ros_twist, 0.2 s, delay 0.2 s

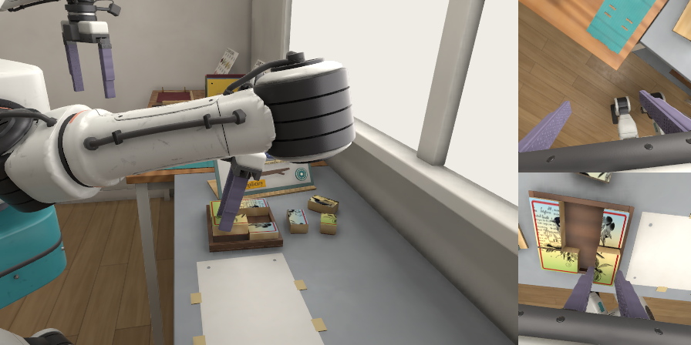R 365 -264 59, -19 20 -96, -72 -70 0, 38. L 428 227 244, 0 0 -100, 0 -100 0, 128. Base. Camera -113 -662 422, 77 51 -39, 56 -82 3

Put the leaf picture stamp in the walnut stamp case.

right_twist: {linear: {x: 0.005, y: 0.000, z: -0.024}, angular: {x: 0.00, y: 0.00, z: 0.00}}
right_gripper: {position: 0.000}
left_twist: {linear: {x: 0.000, y: 0.000, z: 0.000}, angular: {x: 0.00, y: 0.00, z: 0.00}}
left_gripper: {position: 0.128}
cmd_vel: {linear: {x: 0.000, y: 0.000}, angular: {z: 0.00}}
